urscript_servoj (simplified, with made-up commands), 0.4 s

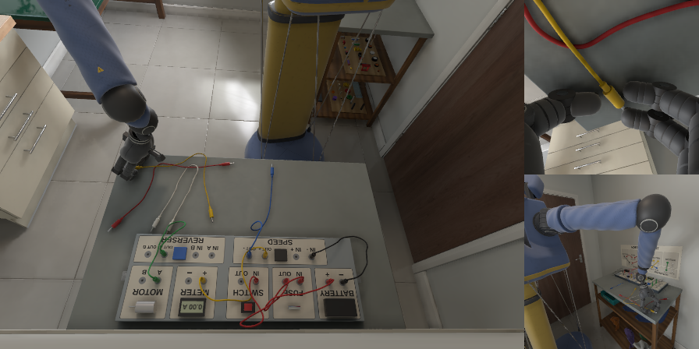R joints 76 82 -120 106 -62 -31 153, 410 -746 7, -9 -37 -93, 80 -59 15, 20, tips 0 -22 158, 15 20 160, -15 21 160. Torso joints 872. Base. Camera 961 -482 793, -49 17 -86, 21 97 8
servoj([1.3256, 1.4282, -2.0906, 1.8484, -1.0849, -0.5440, 2.6730])
rq_move(221)
set_thumb([0.000, -0.022, 0.158])
set_index([0.015, 0.020, 0.160])
set_middle([-0.015, 0.021, 0.160])
set_torso([0.872])
set_base([0.000, 0.000, 0.0000])

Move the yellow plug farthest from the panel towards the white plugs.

servoj([1.3239, 1.4282, -2.0913, 1.8489, -1.0834, -0.5454, 2.6733])
rq_move(243)
set_thumb([0.000, -0.016, 0.158])
set_index([0.015, 0.013, 0.160])
set_middle([-0.015, 0.013, 0.160])
set_base([0.000, 0.000, 0.0004])
